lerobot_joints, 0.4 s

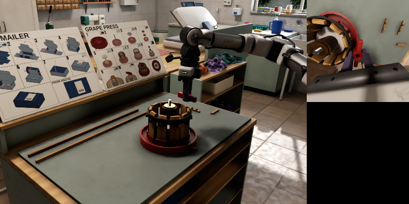R joints 47 98 -79 104 -80 98 -140, 722 51 1042, 0 0 -100, 33 -94 0, 27. Torso joints 672. Base. Camera 182 882 1412, 60 -71 -37, -76 -65 2
{"j1.pos": 46.8, "j2.pos": 97.8, "j3.pos": -79.4, "j4.pos": 104.3, "j5.pos": -79.7, "j6.pos": 98.1, "j7.pos": -140.3, "grip.pos": 25, "t1.pos": 671.6, "forward.pos": 0.0, "left.pos": 0.0, "turn_left.pos": 0.0}

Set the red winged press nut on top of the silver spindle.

{"j1.pos": 35.0, "j2.pos": 102.4, "j3.pos": -78.1, "j4.pos": 98.2, "j5.pos": -76.0, "j6.pos": 99.4, "j7.pos": -128.0, "grip.pos": 0, "t1.pos": 671.6, "forward.pos": 0.0, "left.pos": 0.0, "turn_left.pos": 0.0}
